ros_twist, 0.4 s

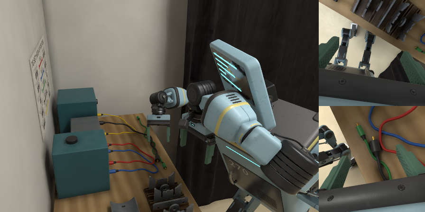R 247 -423 954, 33 51 -79, 82 -57 -2, 82. L 359 -69 1132, 0 0 -100, 0 -100 0, 110. Base. Camera 897 439 1615, -55 -73 -41, -81 58 4

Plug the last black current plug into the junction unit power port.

right_twist: {linear: {x: 0.067, y: 0.103, z: -0.070}, angular: {x: 0.00, y: 0.00, z: 0.00}}
right_gripper: {position: 0.013}
left_twist: {linear: {x: 0.000, y: 0.000, z: 0.000}, angular: {x: 0.00, y: 0.00, z: 0.00}}
left_gripper: {position: 0.110}
cmd_vel: {linear: {x: 0.000, y: 0.000}, angular: {z: 0.000}}
